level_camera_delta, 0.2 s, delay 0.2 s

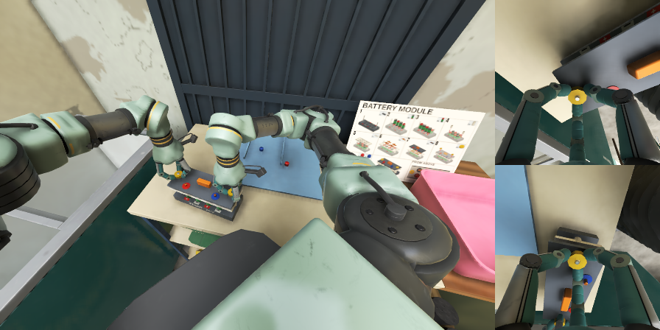R -50 461 305, 0 100 0, -62 0 -78, 23, tips 0 -20 145, 17 9 145, -17 10 146. L -249 462 385, -1 100 0, 94 0 -34, 23, tips 0 19 146, 16 -10 145, -18 -11 146. Base. Head -37 47. Camera 1393, 0 73 68, 100 0 0

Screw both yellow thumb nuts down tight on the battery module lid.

R500499501501564500485t500517491i479489487m521483485 L501498500500606500485t500485493i483511490m518512490 B500500500 E501500
